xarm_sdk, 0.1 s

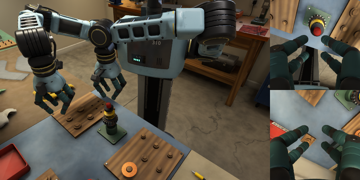R 484 -202 1077, 0 0 -100, -27 96 0, 23, tips 19 -19 130, 19 20 131, -19 20 131, -19 -20 131. L 354 -77 1071, 0 1 -100, -2 -100 -1, 22, tips 19 18 130, 19 -20 130, -19 -20 130, -19 20 130. Base. Camera 794 169 1467, -75 -26 -61, -32 95 0
right.set_servo_cartesian([483.8, -202.2, 1077.3, 179.8, 0.0, -164.2])
right.set_gripper_position(176)
right.move_thumb(18.6, -19.1, 130.4)
right.move_index(18.6, 20.2, 130.7)
right.move_middle(-18.6, 20.2, 130.7)
right.move_ring(-18.6, -20.2, 130.7)
left.set_servo_cartesian([353.7, -76.8, 1070.9, -179.4, 0.3, -1.0])
left.set_gripper_position(169)
left.move_thumb(18.6, 18.4, 130.3)
left.move_index(18.6, -20.0, 130.5)
left.move_middle(-18.6, -20.0, 130.5)
left.move_ring(-18.6, 19.6, 130.5)
base.move(0.0, 0.0, 0.0)

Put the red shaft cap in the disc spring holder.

right.set_servo_cartesian([484.0, -201.6, 1077.4, 179.9, 0.0, -164.2])
right.set_gripper_position(201)
right.move_thumb(18.6, -21.6, 130.2)
right.move_index(18.6, 21.2, 131.4)
right.move_middle(-18.6, 21.2, 131.4)
right.move_ring(-18.6, -21.2, 131.4)
left.set_servo_cartesian([352.1, -81.0, 1063.5, -180.0, 0.3, -0.9])
left.set_gripper_position(158)
left.move_thumb(18.6, 20.4, 131.2)
left.move_index(18.6, -20.0, 131.5)
left.move_middle(-18.6, -20.0, 131.5)
left.move_ring(-18.6, 20.6, 131.5)
base.move(0.0, 0.2, 0.0)
